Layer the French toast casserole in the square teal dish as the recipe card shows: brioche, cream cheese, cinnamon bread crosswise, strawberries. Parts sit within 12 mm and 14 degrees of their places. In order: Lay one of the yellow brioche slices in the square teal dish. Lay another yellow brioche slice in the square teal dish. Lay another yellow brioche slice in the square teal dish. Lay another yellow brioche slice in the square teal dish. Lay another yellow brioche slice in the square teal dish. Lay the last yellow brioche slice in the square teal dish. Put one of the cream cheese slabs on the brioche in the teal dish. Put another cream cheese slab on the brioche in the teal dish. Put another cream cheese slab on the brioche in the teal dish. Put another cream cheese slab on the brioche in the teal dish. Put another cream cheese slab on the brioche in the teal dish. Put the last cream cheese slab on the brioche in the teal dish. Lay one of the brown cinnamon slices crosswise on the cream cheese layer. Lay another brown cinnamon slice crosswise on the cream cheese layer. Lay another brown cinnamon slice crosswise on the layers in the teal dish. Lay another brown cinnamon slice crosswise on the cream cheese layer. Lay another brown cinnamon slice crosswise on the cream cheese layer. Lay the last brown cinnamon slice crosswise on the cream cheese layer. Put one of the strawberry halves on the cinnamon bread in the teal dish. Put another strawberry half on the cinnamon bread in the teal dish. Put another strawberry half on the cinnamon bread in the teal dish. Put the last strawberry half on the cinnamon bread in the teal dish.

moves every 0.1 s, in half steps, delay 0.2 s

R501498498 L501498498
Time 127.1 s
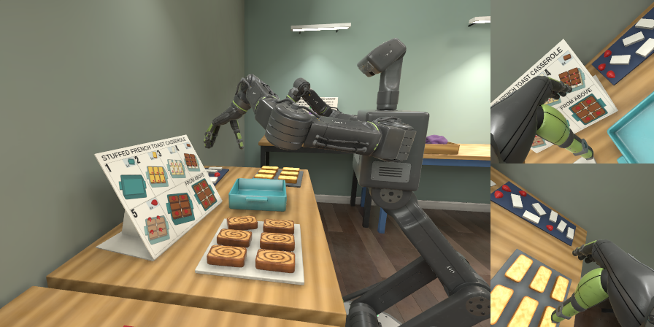C513 R543528579499600500405499530096t515488623i521606624m504606625r487607622l472604602e620521608 L483537478501600499596499470096t515512623i521394624m504394625r487393622l472396602e526513401

hold
Ri501500500r500489501l500498501
Ri502500500m501500500r500458494l502476507
Ri502500500m502500500r502437467l506446496
Rm502500500r503449447l507439468
Rr502476457l505461455
Rl501489465
Rr500500496l500501484
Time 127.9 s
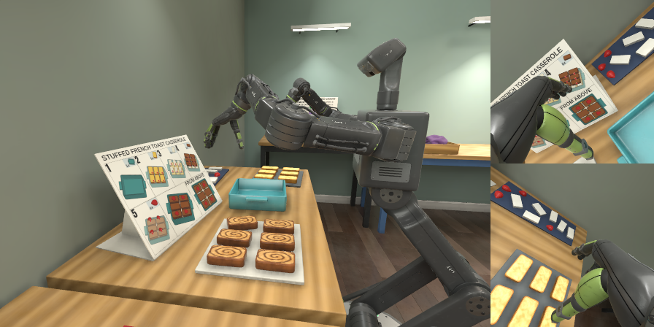C513 R543528579499600500405499530096t515488623i523605624m506606625r489543591l477550598e620521608 L483537478501600499596499470096t515512623i521394624m504394625r487393622l472396602e526513401

Rr500500498l500501494
Rr500501496l501500497 L505482495
Rr500501496 L508456490502498499500
Rr500500498 L517440464502494499500
Rr500500499 L535440431500488500500
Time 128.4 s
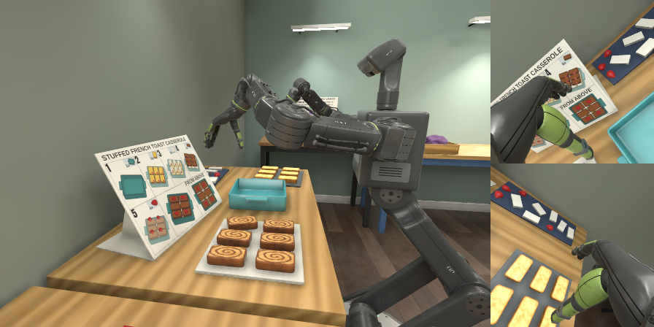C513 R543528579499600500405499530096t515488623i523606624m506606625r490539569l479539561e620521608 L484536478501600499596499470096t515512623i521394624m504394625r487393622l472396602e526512401

L549452404501482502500
L556472392500478500500
L557486386500478500500
L556492384500478500500e556506417
L557496386499476498500e563508419
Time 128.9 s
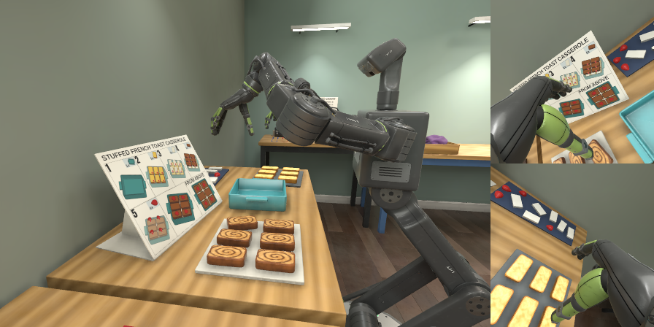C513 R543528579499600500405499530096t515488623i523606624m506606625r490540567l479539560e620521608 L492523462500600501598500481096t515512623i521394624m504394625r487393622l472396602e533509387

R502498499 L558498385499476498500e569514424
L559502387498478501500
L556506390498480501500
L547516411499484498500
L531526438499490498500
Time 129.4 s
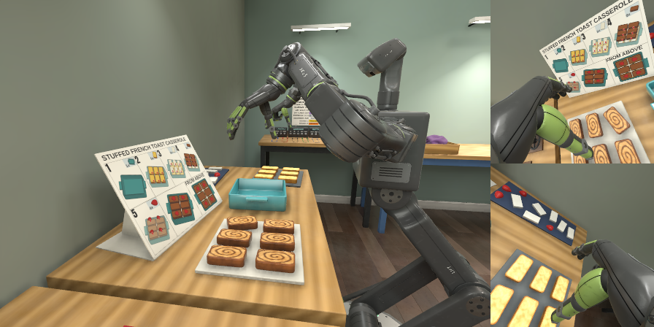C513 R543528579499600500405499530096t515488623i523606624m506606625r490540567l479539560e620521608 L508522427499600501600501505096t515512623i521394624m504394625r487393622l472396602e551513365

L518524466
hold
L502502499
hold
hold
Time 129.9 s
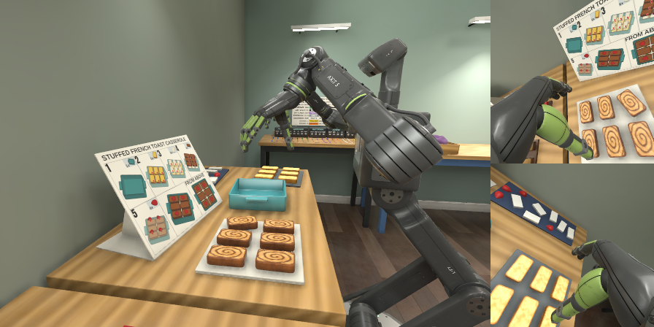C513 R543528579499600500405499530096t515488623i523606624m506606625r490540567l479539560e620521608 L516527412500600501599500513096t515512623i521394624m504394625r487393622l472396602e565518355

hold
R503500495498498501500
R502502491496498499500
R501504487491496498500
R499508482487494497500
R500510475484494496500e500500500
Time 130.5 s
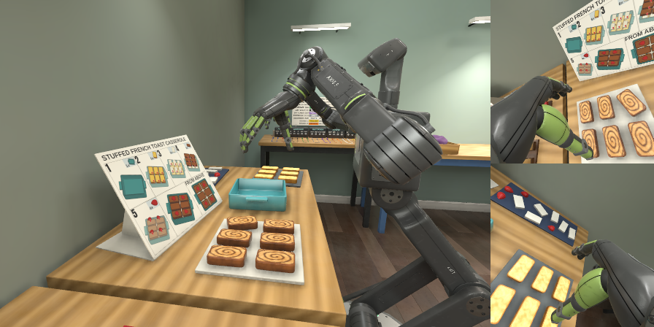C513 R543529578500600498404500529096t515488623i523606624m506606625r490540567l479539560e620521608 L515527412500600500599500513096t515512623i521394624m504394625r487393622l472396602e565518355

R500510469480492495500e504498501
R500510463476492496500
R501510458472492495500
R502508454467490494500e504504501
R503506450465490493500e504500501
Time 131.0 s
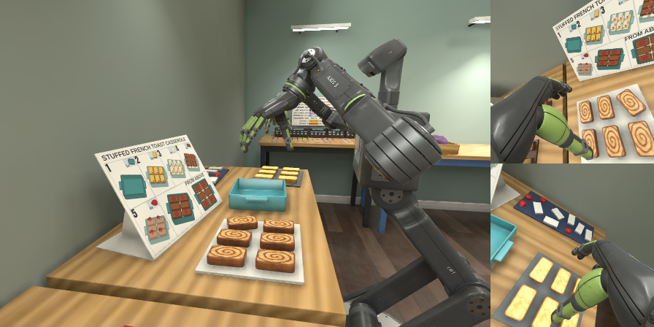C513 R542532570504598482403508522096t515488623i523606624m506606625r490540567l479539560e620522608 L515528412500600500599500513096t515512623i521394624m504394625r487393622l472396602e565519355

R505500447461492492500e500506500
R506496445454494490500e502506499
R506488445451496488500e500508500
R504480445447498489500e504508499
R502472446443500488500e501510502
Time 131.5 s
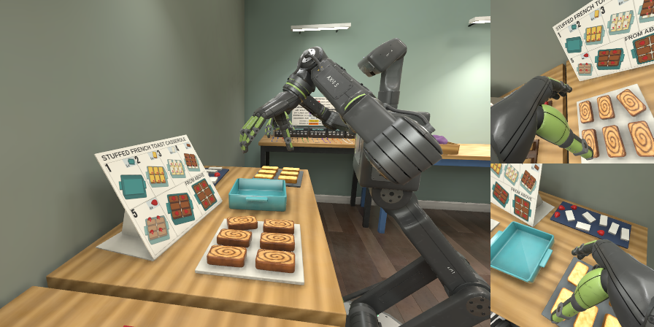C513 R543533556513587453402519510096t515488623i523606624m506606625r490540567l479539560e620523608 L515528412500600500599500513096t515512623i521394624m504394625r487393622l472396602e565518355

R498462453440502485500e502508501
R494454460437504482500e502508501
R488448470435508480500e502506501
R481442484432512477500e504512501
R473436499429516475500e504512501
